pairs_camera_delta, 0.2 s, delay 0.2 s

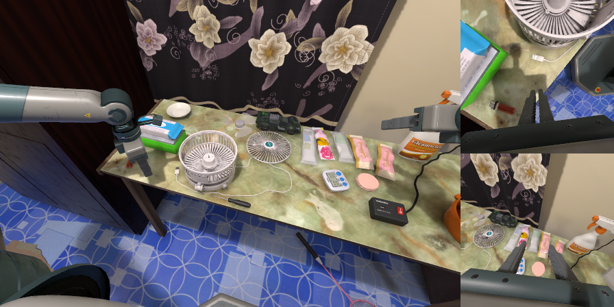R 433 -72 542, 3 -6 100, 100 3 -3, 60. L -278 58 715, 0 67 75, 48 65 -59, 8. Base. Head 17 48. Camera 615, 0 -67 -75

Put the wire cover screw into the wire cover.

R: position x=+0 y=+0 z=+0 rotation rx=+0.0 ry=-0.1 rz=+0.0 | L: position x=+4 y=+7 z=+14 rotation rx=+0.0 ry=+2.3 rz=+2.6 grip=+1 | base forward=+0 left=+0 turn_left=+0.0
